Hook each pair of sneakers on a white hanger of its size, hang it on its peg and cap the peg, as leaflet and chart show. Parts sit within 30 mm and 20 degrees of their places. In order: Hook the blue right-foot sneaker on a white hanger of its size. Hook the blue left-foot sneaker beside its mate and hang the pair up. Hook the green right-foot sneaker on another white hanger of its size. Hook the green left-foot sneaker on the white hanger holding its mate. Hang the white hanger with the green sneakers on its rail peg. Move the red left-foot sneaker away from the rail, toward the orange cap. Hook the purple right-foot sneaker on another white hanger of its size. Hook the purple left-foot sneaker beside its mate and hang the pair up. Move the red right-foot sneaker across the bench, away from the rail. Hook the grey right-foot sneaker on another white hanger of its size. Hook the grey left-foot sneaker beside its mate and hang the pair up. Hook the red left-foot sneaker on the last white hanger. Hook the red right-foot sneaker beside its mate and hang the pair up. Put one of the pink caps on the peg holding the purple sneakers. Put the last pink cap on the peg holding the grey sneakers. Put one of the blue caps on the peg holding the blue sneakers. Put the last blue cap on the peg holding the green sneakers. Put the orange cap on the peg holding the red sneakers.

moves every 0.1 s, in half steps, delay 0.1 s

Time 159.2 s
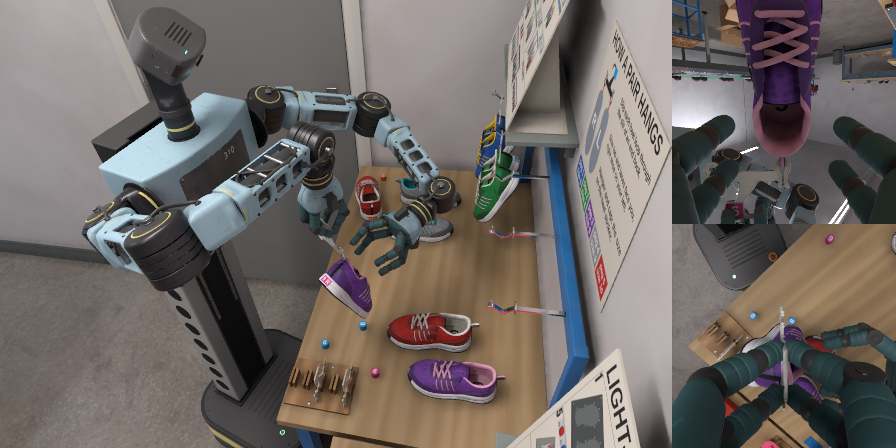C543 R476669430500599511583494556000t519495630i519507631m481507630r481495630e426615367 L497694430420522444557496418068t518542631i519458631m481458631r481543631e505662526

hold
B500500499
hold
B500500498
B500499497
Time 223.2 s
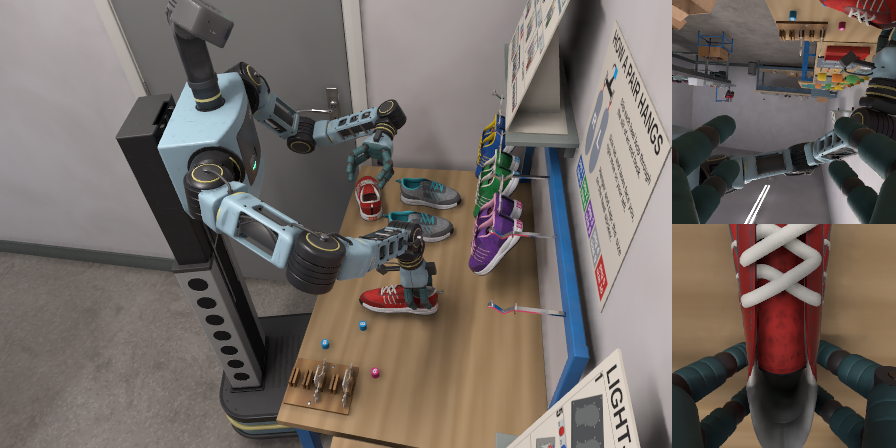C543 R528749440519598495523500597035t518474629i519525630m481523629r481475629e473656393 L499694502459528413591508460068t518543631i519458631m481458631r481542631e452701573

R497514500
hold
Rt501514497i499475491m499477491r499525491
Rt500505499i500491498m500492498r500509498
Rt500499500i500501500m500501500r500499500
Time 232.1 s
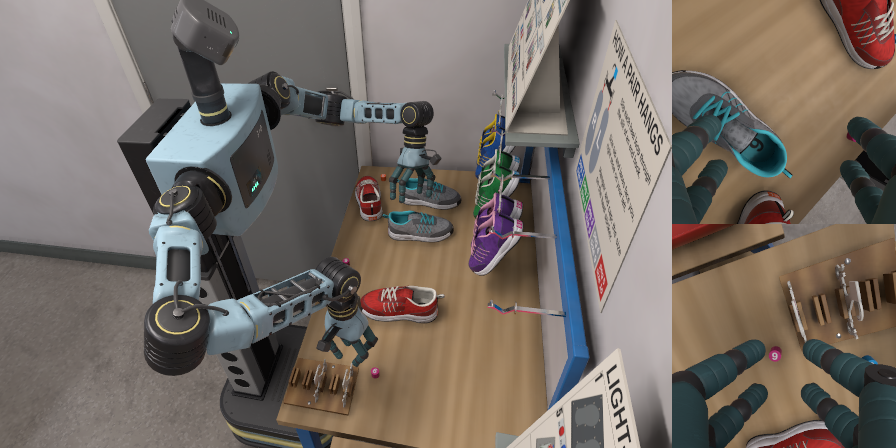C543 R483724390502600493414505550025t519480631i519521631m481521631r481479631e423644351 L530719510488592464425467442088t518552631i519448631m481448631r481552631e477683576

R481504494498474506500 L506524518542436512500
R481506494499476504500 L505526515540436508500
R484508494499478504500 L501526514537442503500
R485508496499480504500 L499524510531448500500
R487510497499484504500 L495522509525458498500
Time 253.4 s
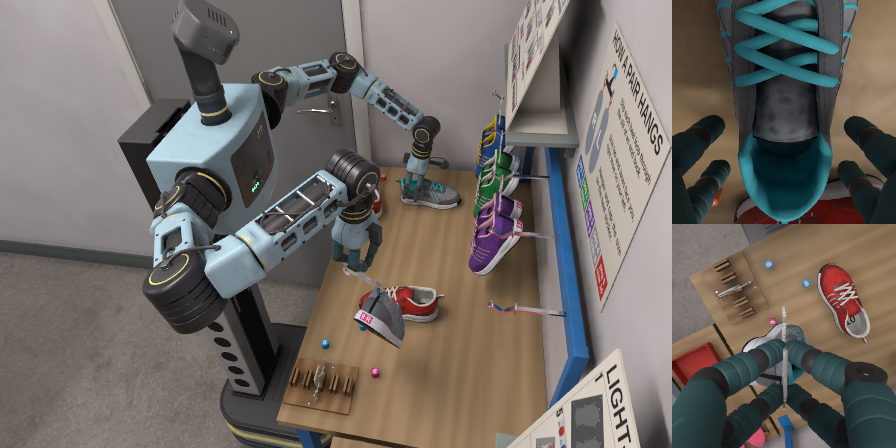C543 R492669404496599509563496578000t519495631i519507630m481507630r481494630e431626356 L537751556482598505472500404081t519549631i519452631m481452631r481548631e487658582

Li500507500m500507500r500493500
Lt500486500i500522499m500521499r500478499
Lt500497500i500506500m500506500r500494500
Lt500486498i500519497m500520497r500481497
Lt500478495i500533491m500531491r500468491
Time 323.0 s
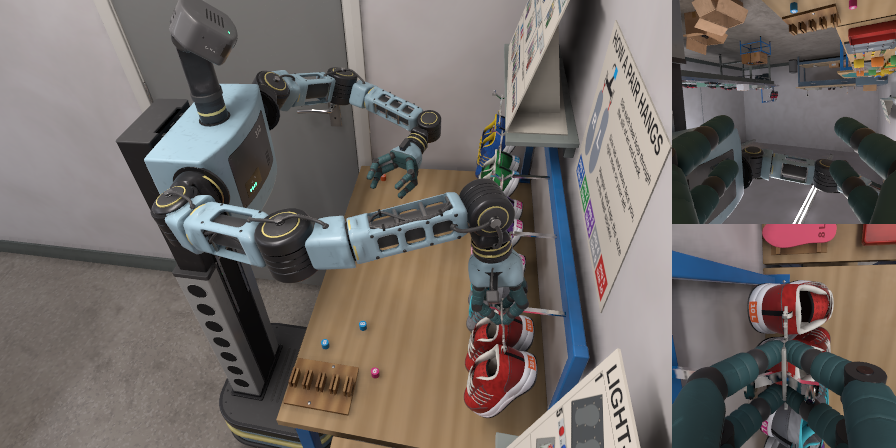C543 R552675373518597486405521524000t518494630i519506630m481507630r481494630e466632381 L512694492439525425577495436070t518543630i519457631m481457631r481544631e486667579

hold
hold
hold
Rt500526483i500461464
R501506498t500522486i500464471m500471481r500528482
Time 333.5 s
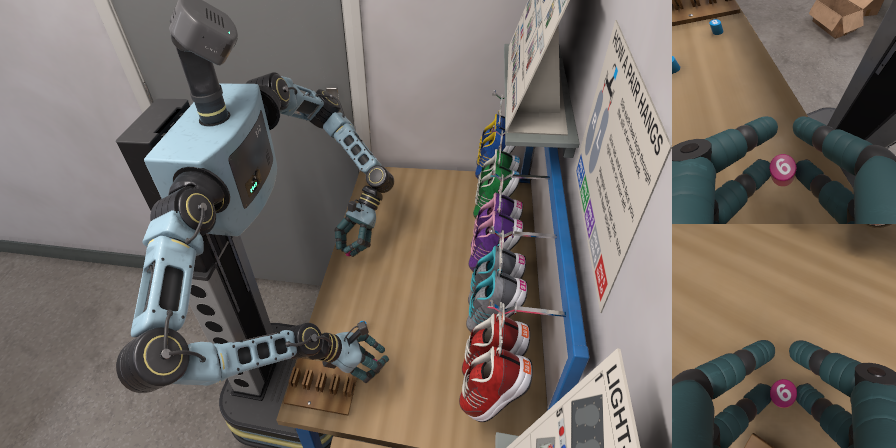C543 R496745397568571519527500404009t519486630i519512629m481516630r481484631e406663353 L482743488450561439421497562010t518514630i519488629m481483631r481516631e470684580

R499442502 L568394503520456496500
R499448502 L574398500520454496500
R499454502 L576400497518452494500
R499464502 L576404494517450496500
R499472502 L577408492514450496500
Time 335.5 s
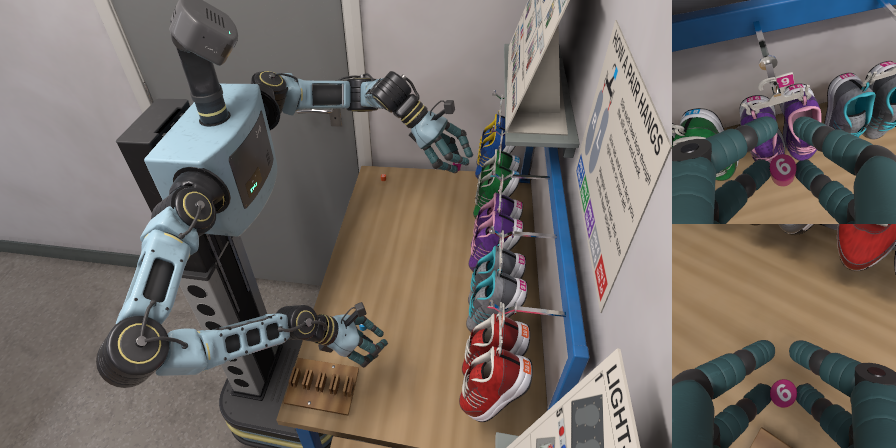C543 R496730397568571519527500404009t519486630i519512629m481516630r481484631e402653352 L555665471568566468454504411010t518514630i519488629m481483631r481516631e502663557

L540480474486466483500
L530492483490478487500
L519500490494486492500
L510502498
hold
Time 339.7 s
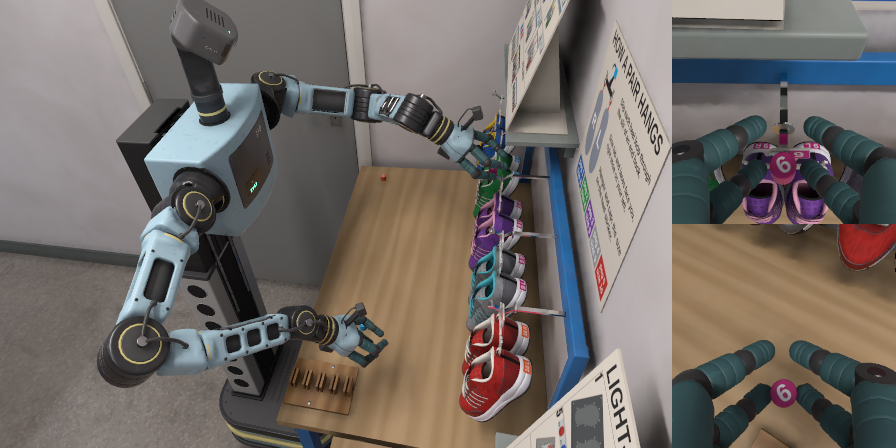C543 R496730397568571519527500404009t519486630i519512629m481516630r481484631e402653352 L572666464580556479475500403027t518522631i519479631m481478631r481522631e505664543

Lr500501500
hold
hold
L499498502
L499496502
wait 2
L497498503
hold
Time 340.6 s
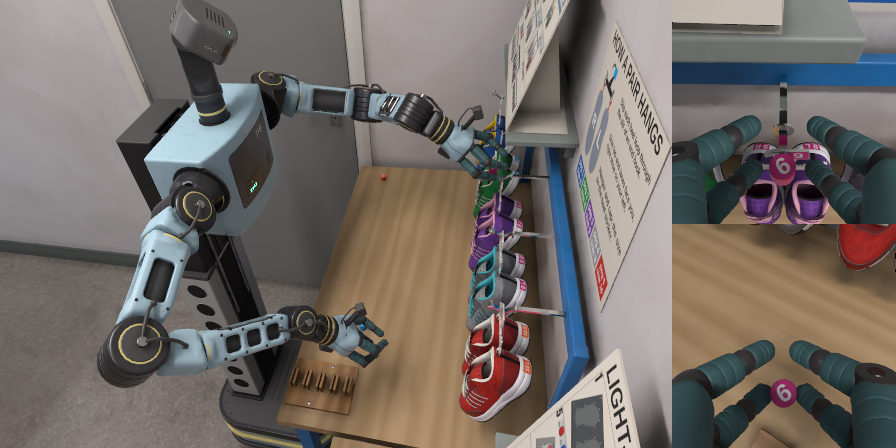C543 R496730397568571519527500404009t519486630i519512629m481516630r481484631e402653352 L572666464580556479475500403031t518524631i519476631m481476631r481524631e505664543

hold
R503492505 L490496505
R512484510 L481492507
R525470516500502500500 L461484512
R537456524 L443480517e497498519
R554436533500506500500 L429482521e496498523
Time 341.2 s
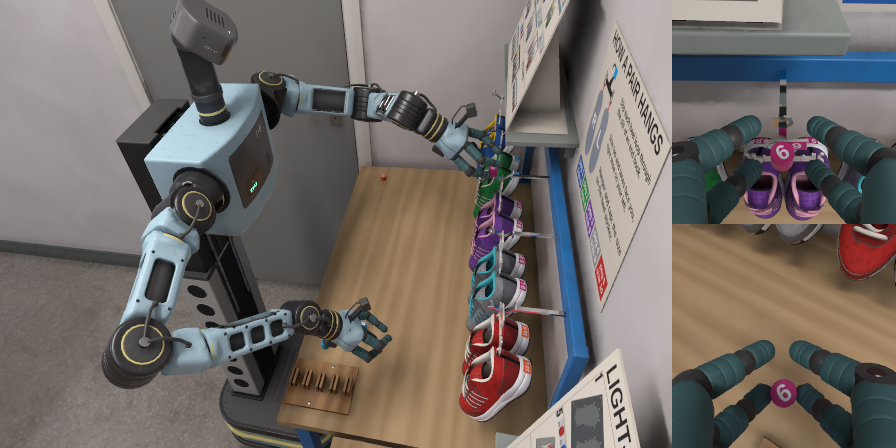C543 R499727399568571519526500404009t519486630i519512629m481516630r481484631e404654351 L568664465580556479475500403031t518524631i519476631m481476631r481524631e505664544

R569418540500510500500 L422488523e495502525
R576406543499514502500 L431496520e494504519
R577398545499516502500 L445498516
R577394545500518500500 L465500510
R574394542502522501500
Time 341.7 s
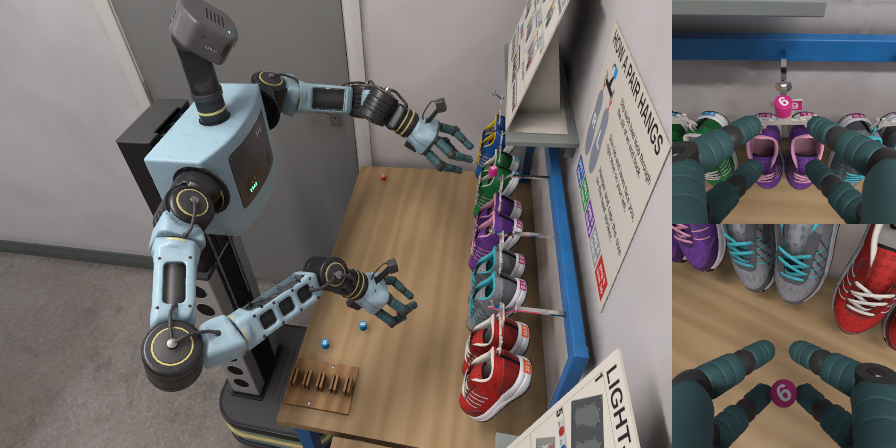C543 R515708407569572512518500402009t519486630i519511629m481516630r481484631e416659352 L553662469581555479475500403031t518524631i519476631m481476631r481524631e504665549

R573392541500524500500
R570390541500526500500
R569388540498526499500e618488550
R567388539498528499500e615474556
R568390537498528499500e610466565 L497498503
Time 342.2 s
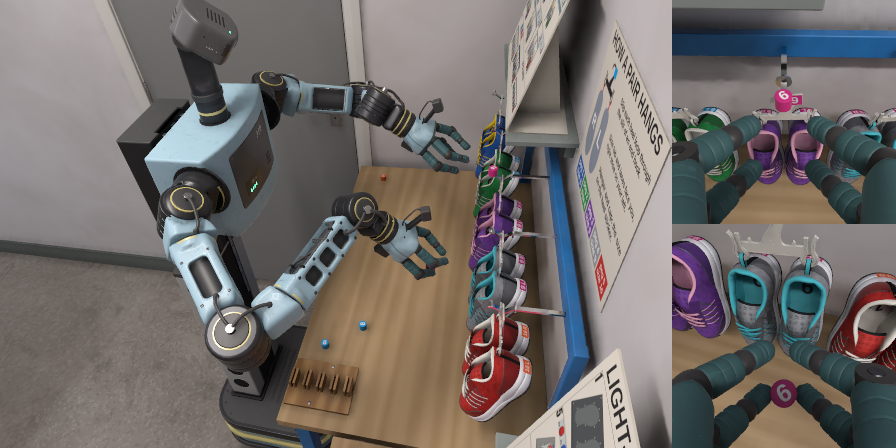C543 R532683415569572500499501400009t519486630i519511629m481516630r481484631e441662360 L552662469580556479475500403031t518524631i519476631m481476631r481524631e504665549

R571396534498526496500e601458570
R570408528498524496500
R566424522498522496500
R559446514498516496500
R550466506498512496500
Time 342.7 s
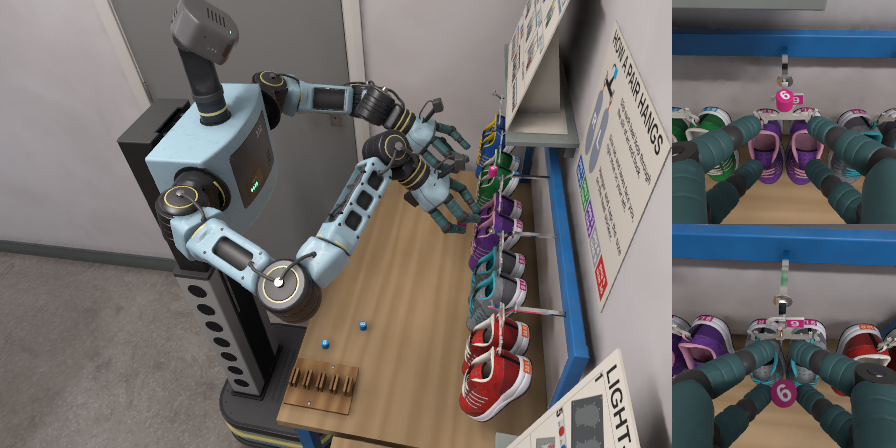C543 R548663421568572486480500402009t519486630i519511629m481516630r481484631e462653375 L552662470580556479475500403031t518524631i519476631m481476631r481524631e504665549

R538484498
R527494496500504497500
R514500496500502497500
hold
hold
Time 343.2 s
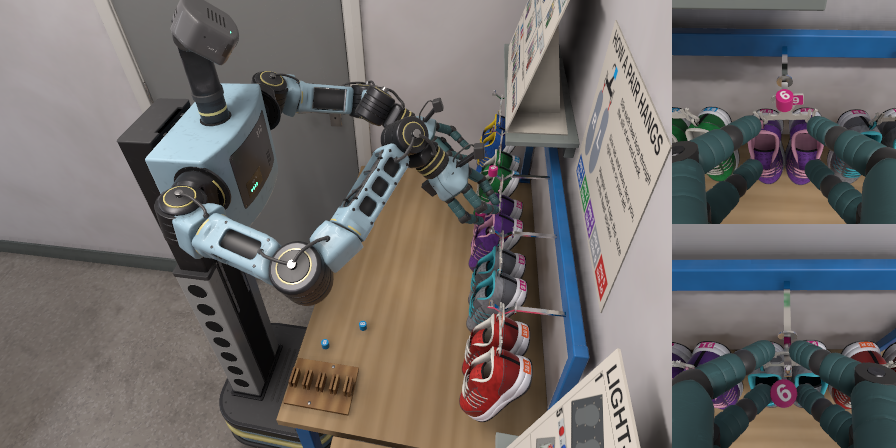C543 R556660421568571482475499403009t519486630i519511629m481516630r481484631e468650381 L552662470580556479475500403031t518524631i519476631m481476631r481524631e504665549

hold
R497498500
hold
L498498499
R496498499 L497498497
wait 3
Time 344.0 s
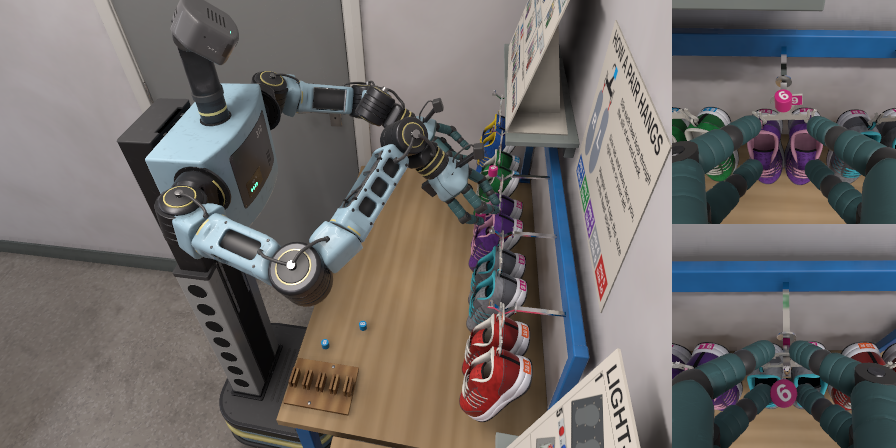C543 R556660421569570482475500403009t519486630i519511629m481516630r481484631e467650381 L552662469580556479475500403031t518524631i519476631m481476631r481524631e504665549

hold
R505500497
R512502495500500503500
R521506491
R522508493500500503500
R519510493
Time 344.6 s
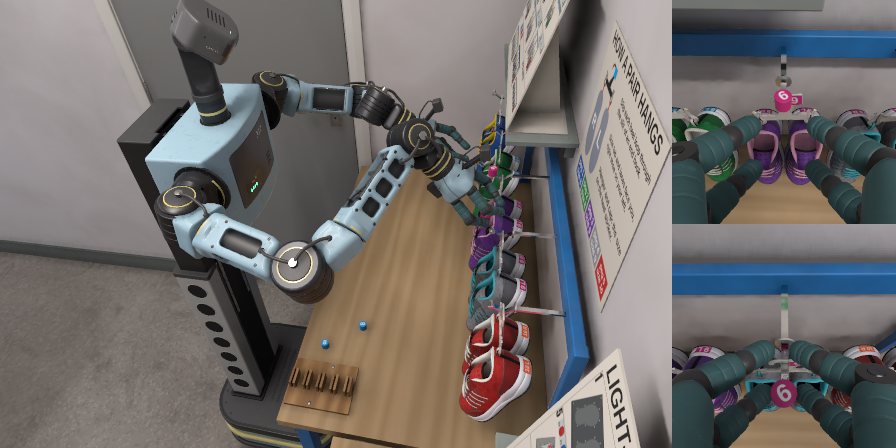C543 R558661420568572482475499403009t519486630i519511629m481516630r481484631e468650382 L552662469580556479475500403031t518524631i519476631m481476631r481524631e504665549

R514510493
R507508495500500500500
hold
R497500500
hold
hold
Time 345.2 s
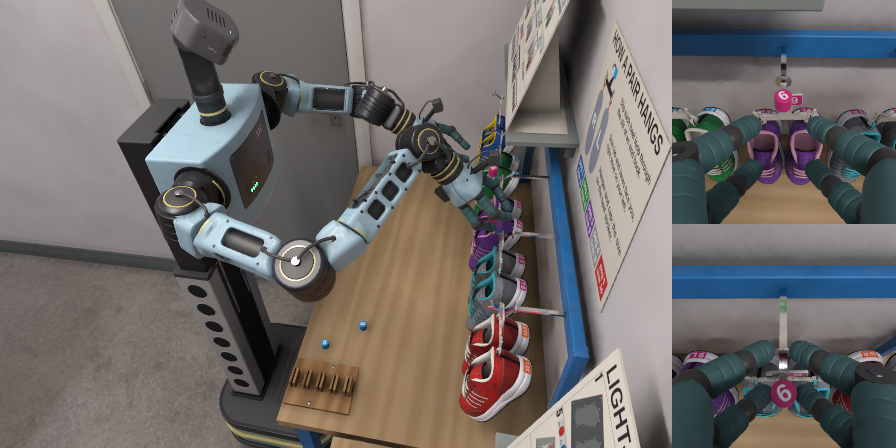C543 R561663419567572482475499403009t519486630i519511629m481516630r481484631e469650383 L552662469580556479475500403031t518524631i519476631m481476631r481524631e504665549

R497500500
R497502500
R496506502
R496510502
R497512500
R498512499e500502500
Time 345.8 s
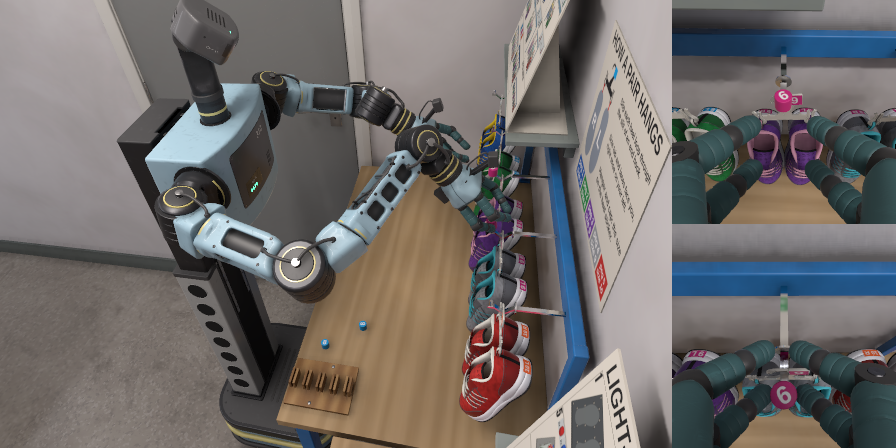C543 R561664419567572482475499403009t519486630i519511629m481516630r481484631e469651383 L552662469580556479475500403031t518524631i519476631m481476631r481524631e504665549

R497510500e498496496
R497510500e500502500
Re500502500
hold
hold
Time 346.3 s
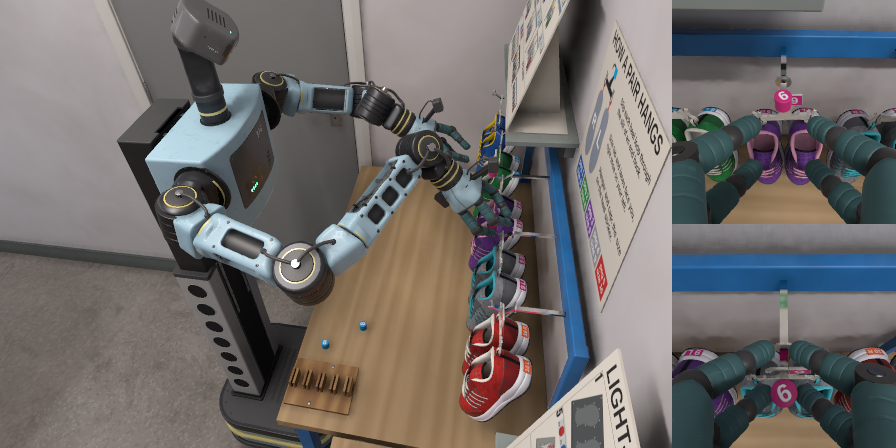C543 R561666419567572482475499403009t519486630i519511629m481516630r481484631e468651383 L552662469580556479475500403031t518524631i519476631m481476631r481524631e504665549

hold
Rt500499500i500502500m500498499r500502499
Rt500495501i500506501m500502500r500498500
Rt500491501i500511502m500506501r500494500
Rt500491501i500511502m500508501r500492501
Rr500494500
hold
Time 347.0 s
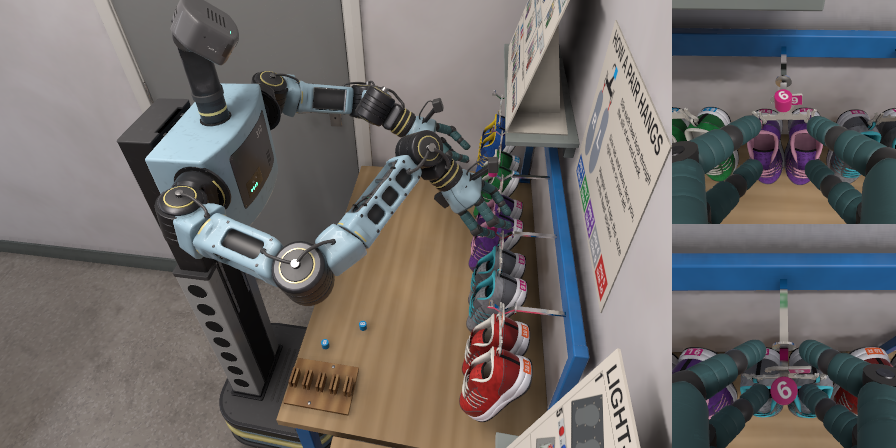C543 R561666419567572482475499403026t519478631i519520631m481520631r481479631e468651383 L552662469580556479475500403031t518524631i519476631m481476631r481524631e504665549

R497498500
hold
hold
hold
R497496500
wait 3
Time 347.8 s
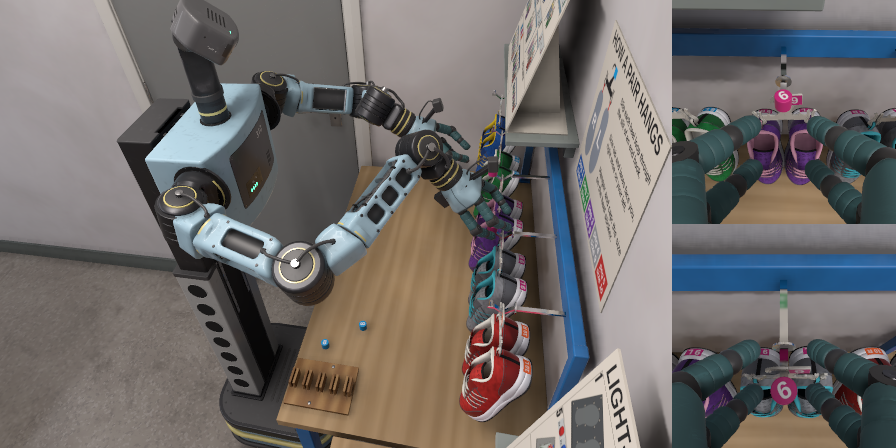C543 R561666419567572482475499403032t519476631i519524631m481524631r481476631e468651383 L552662469580556479475500403031t518524631i519476631m481476631r481524631e504665549

R490496502 L491502495500502500500t500505500i500496500m500496500r500504500
R483490504 L481508489502504501500
R467480508 L464520477502508504500
R453474512 L446530467502512507500t500501500i500498500
R441476513 L428542455502520510500
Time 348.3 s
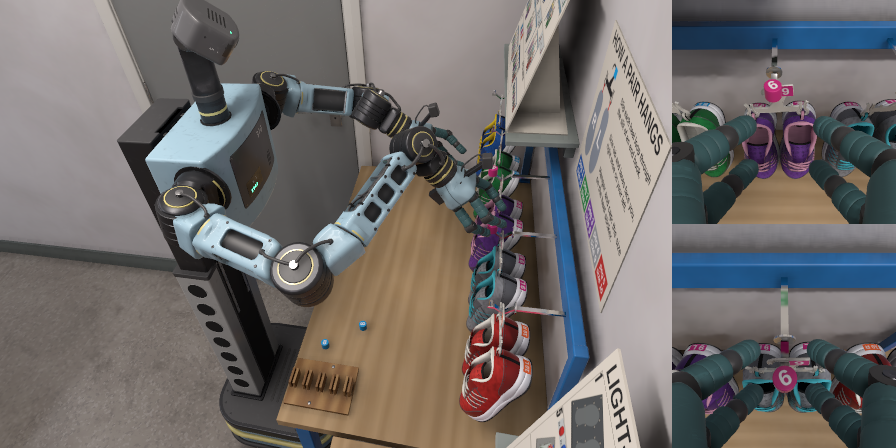C543 R558664420567572482475499403032t519476631i519524631m481524631r481476631e468651382 L548664467579557477472500404039t518528631i519473631m481472631r481528631e504666548

R437482515 L415552446504528511500e494522482
R436490517 L409562441505536515500e493524486
R440496515 L407566439504542517500e489526491
R457498511 L406568441506550518500
R474500506 L406568444503556518500
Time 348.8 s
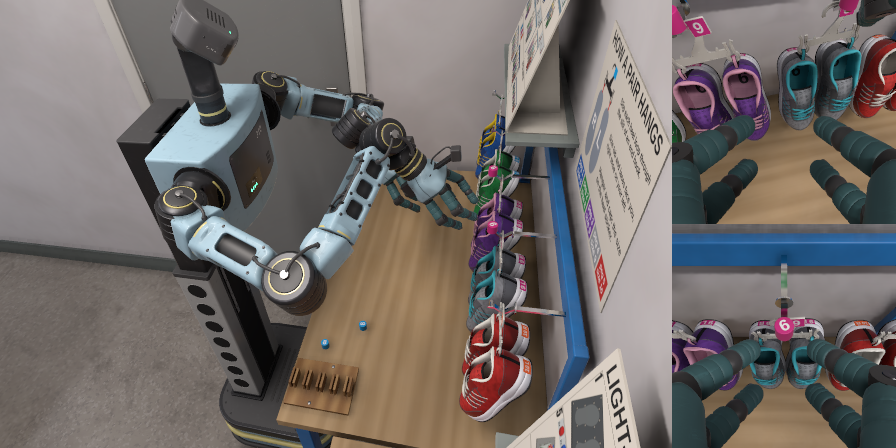C543 R545661423568572482475499403032t519476631i519524631m481524631r481476631e465651378 L529677454565565461449499414040t518528631i519472631m481472631r481528631e502671545

L408570445501564517500
L408570448500568516500
L408570448498570512500e483524517
L408570448497572510500
L406570449494572508500
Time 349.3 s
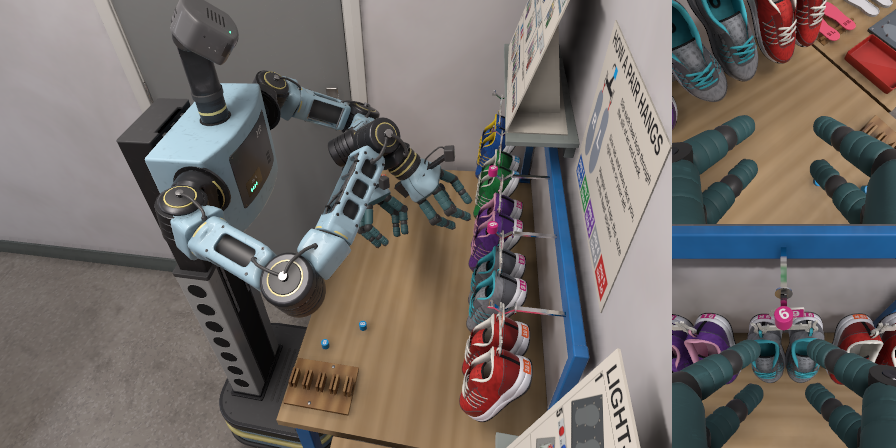C543 R543661424567572482475499403032t519476631i519524631m481524631r481476631e464652377 L508693441532572438415493448040t518528631i519472631m481472631r481528631e498678546

L406570449490572505500
L405568448487570502500
L402568448486568498500
L402566448484562497500
L401566447485558496500e491520461
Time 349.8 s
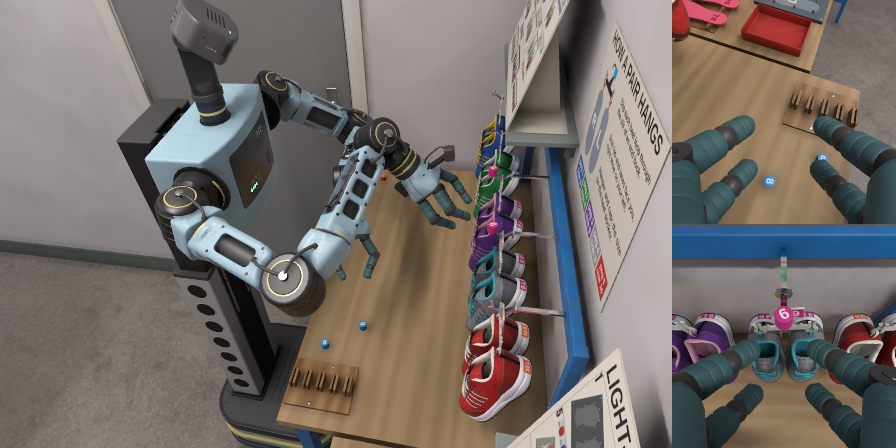C543 R543661424567572482475499403032t519476631i519524631m481524631r481476631e464652377 L486709429493567427400490500040t518528631i519472631m481472631r481528631e495684545

L398564447484552494500e492520451
L396562446484548494500
L395560445484540494500
L398558445485534496500
L405552448488526495500
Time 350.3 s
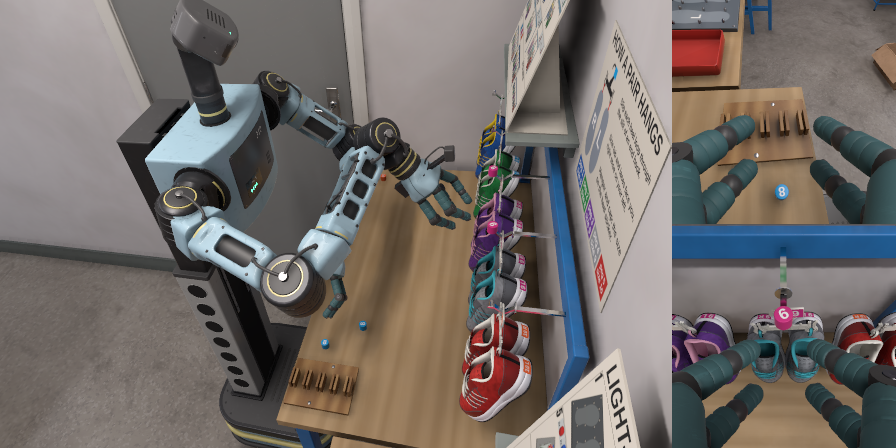C543 R543661424567572482475499403032t519476631i519524631m481524631r481476631e464652377 L462723416468560427407496537040t518528631i519472631m481472631r481528631e492689534

L415544454490520497500
L429536463494514498500
L444528471496508499500
L462520480
L476512488
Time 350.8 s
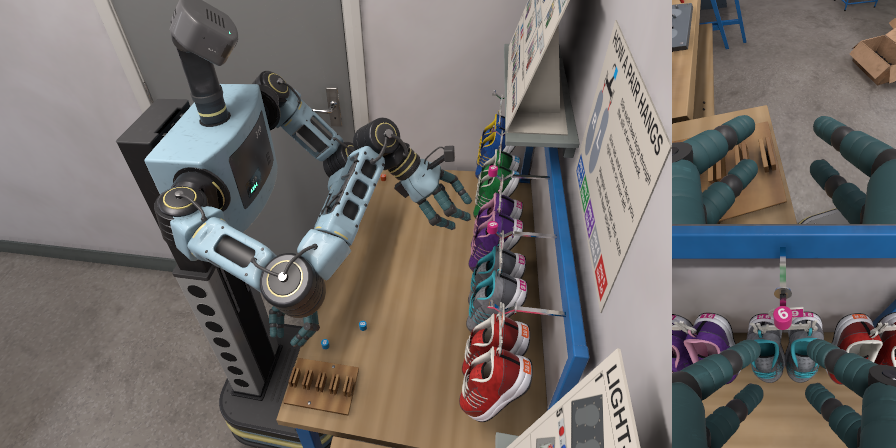C543 R543661424567572482475499403032t519476631i519524631m481524631r481476631e464652377 L445732407459556428413500549040t518528631i519472631m481472631r481528631e485695522

L487506494
hold
hold
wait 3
R497498503 L499498504
R499498504
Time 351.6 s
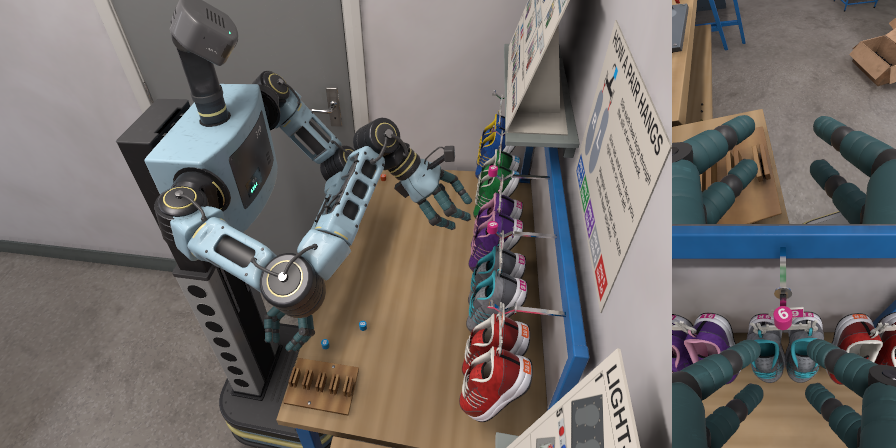C543 R543661424567572482475499403032t519476631i519524631m481524631r481476631e464652377 L443733406459556428413500549040t518528631i519472631m481472631r481528631e483696520

hold
hold
hold
B500500501
B500500510
B500499527
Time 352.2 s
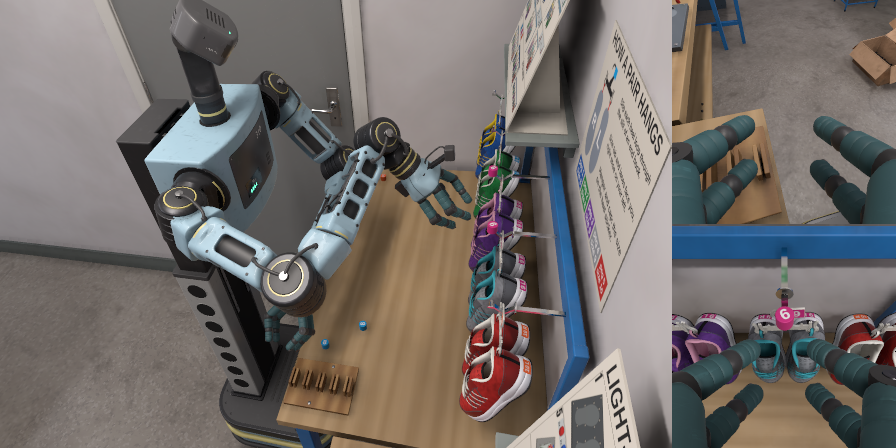C543 R543661424567572483476499403032t519476631i519524631m481524631r481476631e465652377 L443733406460556428413500549040t518528631i519472631m481472631r481528631e483696520

B500498543
B500498554
B500499559
B500499556
B500499545
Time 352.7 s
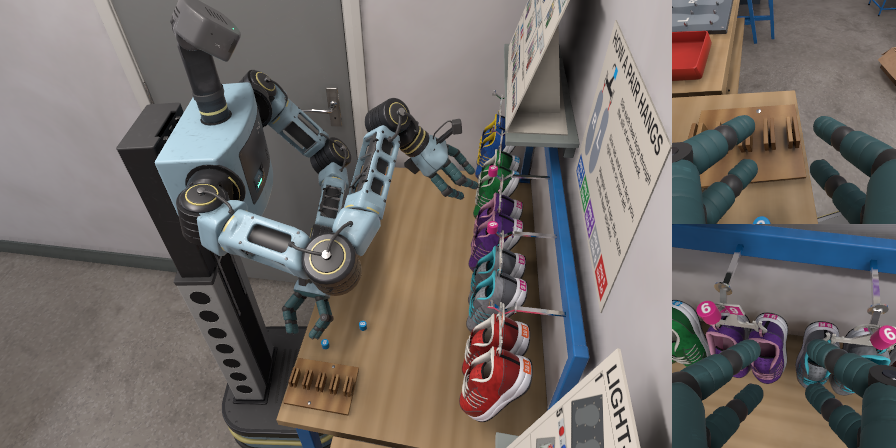C543 R551661449569572495494499400032t519476631i519524631m481524631r481476631e481652387 L456733413474556421405500532040t518528631i519472631m481472631r481528631e475696531

B500499530
hold
hold
hold
hold
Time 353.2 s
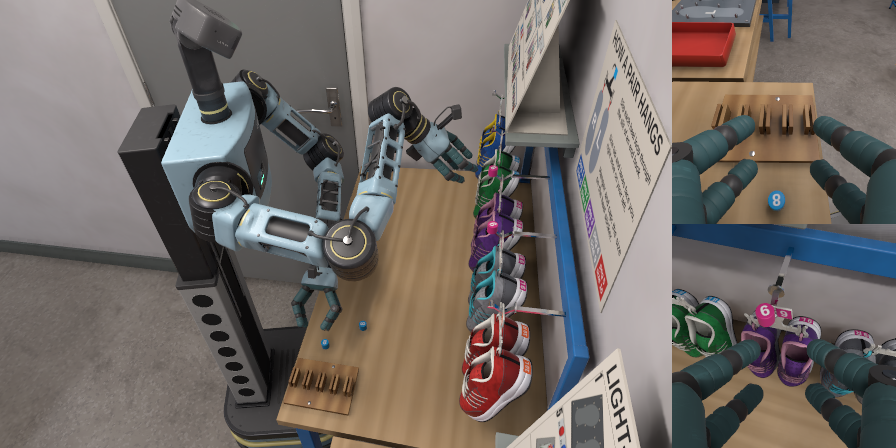C543 R553661459569572500501499400032t519476631i519524631m481524631r481476631e489652394 L461733416479556420403500525040t518528631i519472631m481472631r481528631e470696537

hold
hold
L499506502
L499516502
L500532503
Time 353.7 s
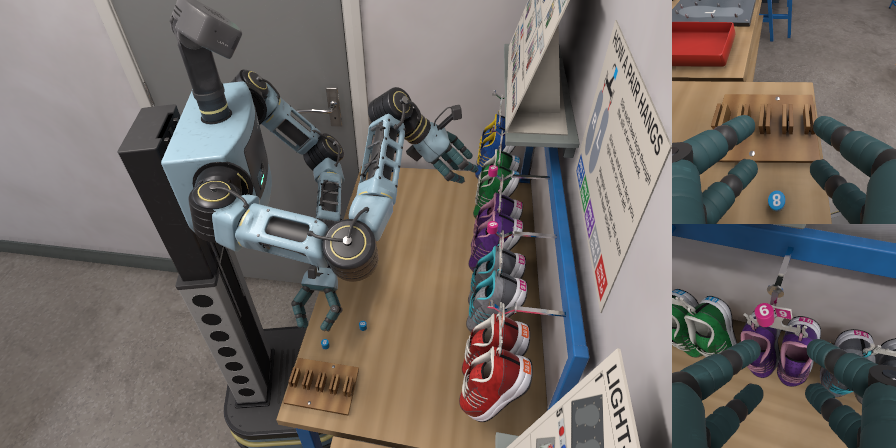C543 R553661459569572500501499400032t519476631i519524631m481524631r481476631e489652394 L461734416479556420403500525040t518528631i519472631m481472631r481528631e470696537

L500544503
L500548503
L499544502
L499534502
L499522502
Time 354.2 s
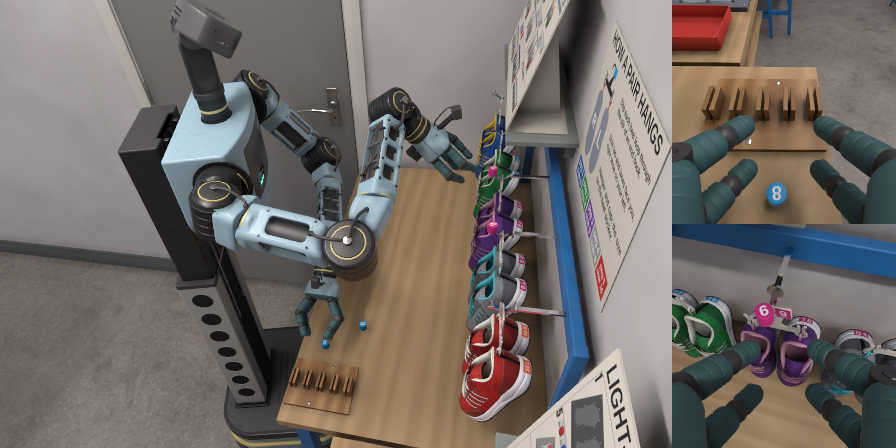C543 R553661459569572500501499400032t519476631i519524631m481524631r481476631e489652394 L461743416479556420403500525040t518528631i519472631m481472631r481528631e468698536

hold
hold
hold
L500506503
L503512505
L508526509
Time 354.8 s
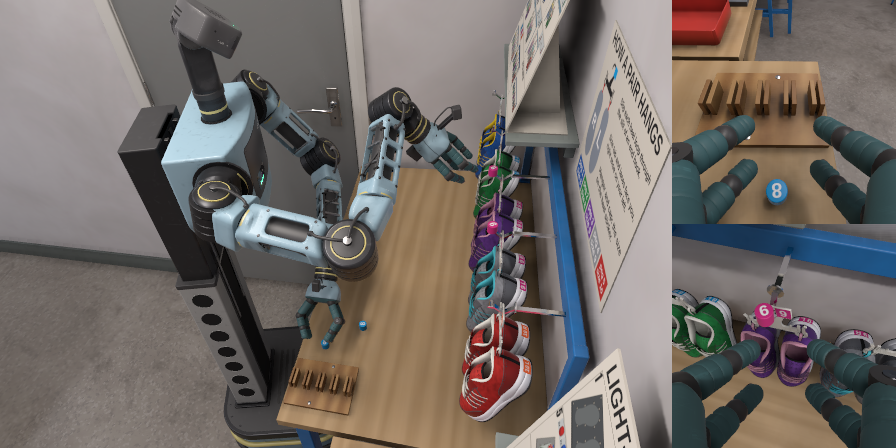C543 R553661459569572500501499400032t519476631i519524631m481524631r481476631e489652394 L462746417479556420403500525040t518528631i519472631m481472631r481528631e467698535

L511534512t500495500i500505500m500505500r500494500
L508540509
L505536507t500495500i500505500m500505500
L500528503t500497499i500504499m500504499r500496499e498500493
L499518502t500496499i500505499m500506499r500494499
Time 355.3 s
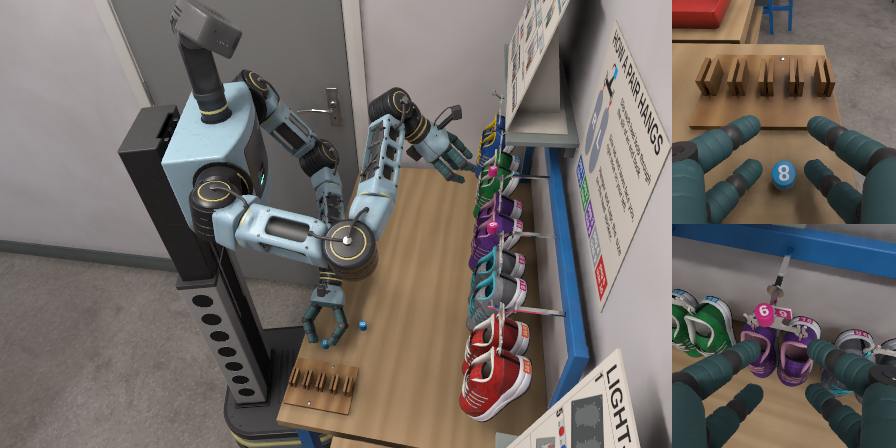C543 R553661459569572500501499400032t519476631i519524631m481524631r481476631e489652394 L464753418479556420403500525031t518523631i519476631m481476631r481523631e466699535

L499508502t500499500i500501500m500501500r500499500
Lr500501500
hold
Lt500501500
hold
Lt500495500i500504500m500505500r500496500
Lt500495500
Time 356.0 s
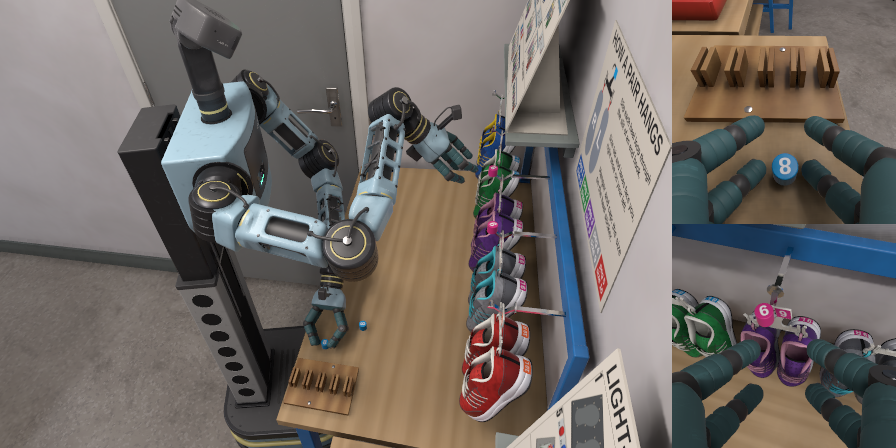C543 R553661459569572500501499400032t519476631i519524631m481524631r481476631e489652394 L464756418479556420403500525027t518522631i519479631m481479631r481522631e466699534

Li500504500m500505500r500496500
Lt500496500i500504500m500504500r500496500
Lt500499500i500502500m500501500r500498500
Lt500498499i500503499m500505498r500496499
hold
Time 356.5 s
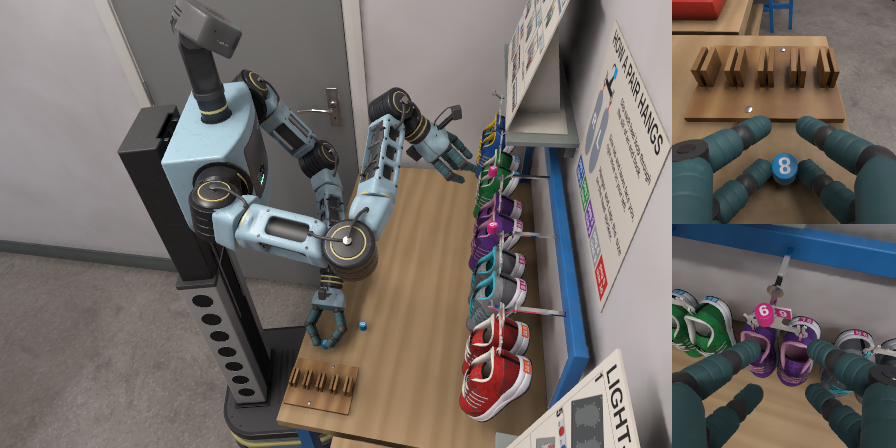C543 R553661459569572500501499400032t519476631i519524631m481524631r481476631e489652394 L464756418479556420403500525016t518516631i519484631m481484631r481517631e466699534

Lt500497499i500504499m500506498r500494498
hold
Lm500505499
hold
hold
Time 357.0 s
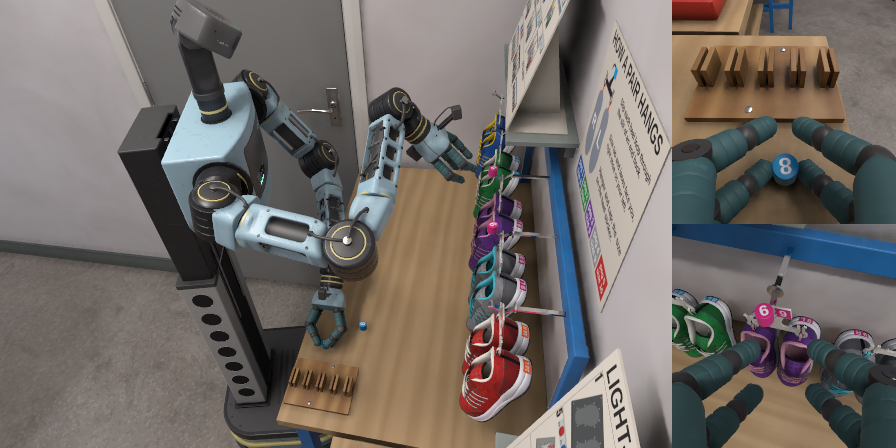C543 R553661459569572500501499400032t519476631i519524631m481524631r481476631e489652394 L464756418479556420403500525009t518513630i519488630m481485631r481517631e466699534

hold
hold
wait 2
L499492502
L500480503
L507458511
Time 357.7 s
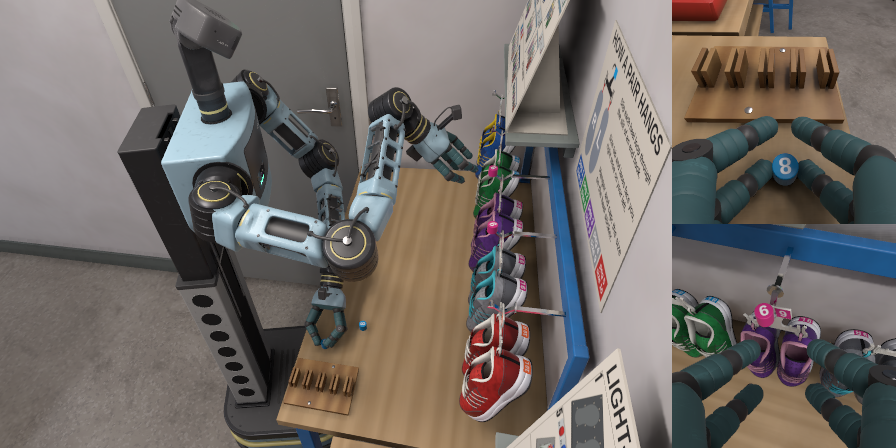C543 R553661459569572500501499400032t519476631i519524631m481524631r481476631e489652394 L464755418479556420403500525008t518513630i519488630m481485631r481517631e466699534

L515440523500498500500
L535428548502494501500
L553422571503490500500
L568424589506484500500
L576426599507480501500e521458596
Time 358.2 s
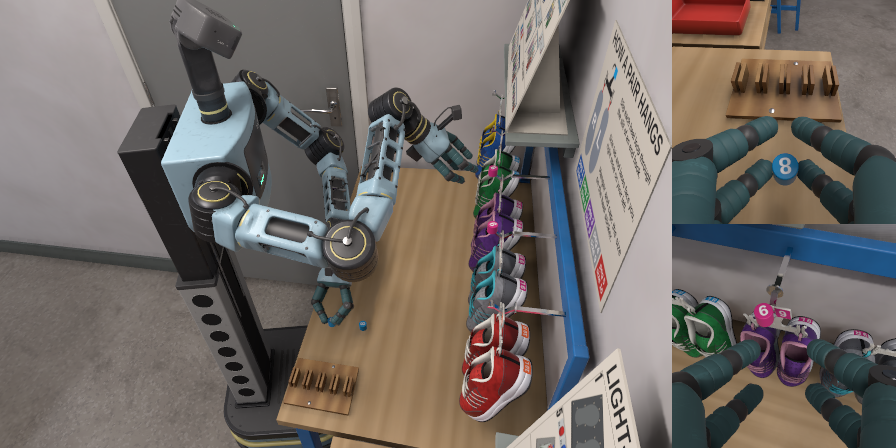C543 R553661459569572500501499400032t519476631i519524631m481524631r481476631e489652394 L471741428483557420402500521008t518513630i519488630m481485631r481517631e471695544

L581430603509476502500e513454595
L579434604509474502500e506452592
L579436604509472502500e497452590
L581438605509470502500e493450586
L582440604509470502500e488448579
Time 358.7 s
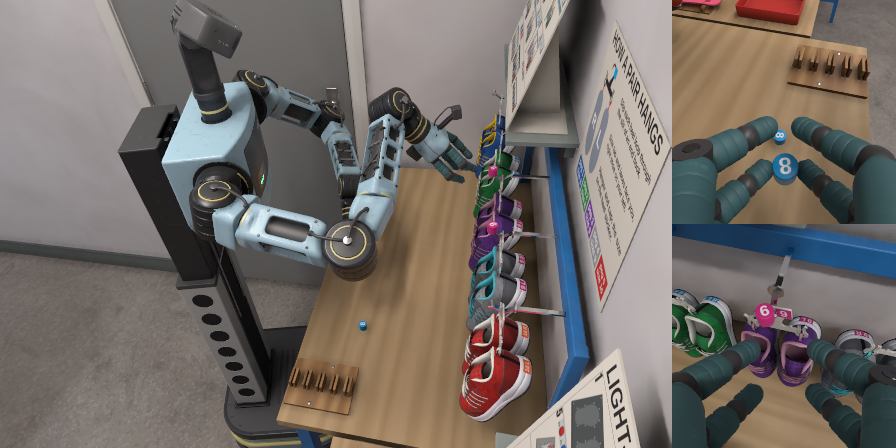C543 R553661460569572500501499400032t519476631i519524631m481524631r481476631e489652394 L490726451498563422400498501008t518513630i519488630m481485631r481517631e473686566

L582440604507470501500e485448574
L582440604507468501500e480446570
L581440605507468501500
L582438604506468500500
L584438605506466500500
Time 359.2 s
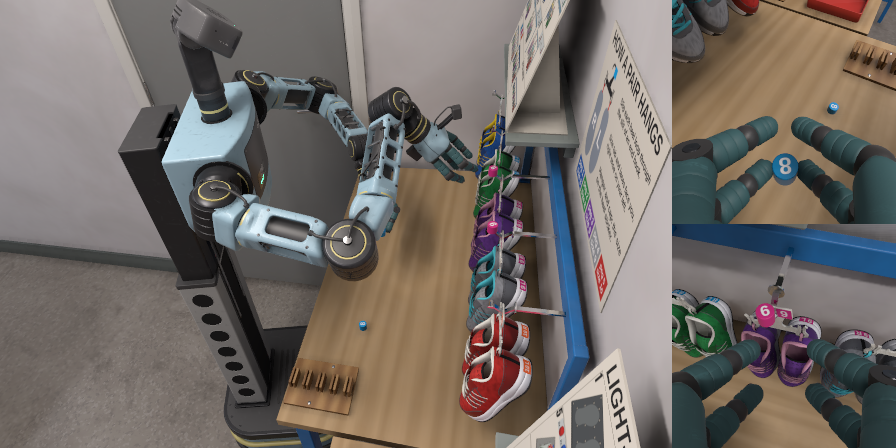C543 R553661460569572500501499400032t519476631i519524631m481524631r481476631e489652394 L509713474516567427403498476008t518513630i519488630m481485631r481517631e469674583

L584438605503466500500
L582438604503466500500
L582438604503466500500
L584438602503464497500
L584438602503464497500
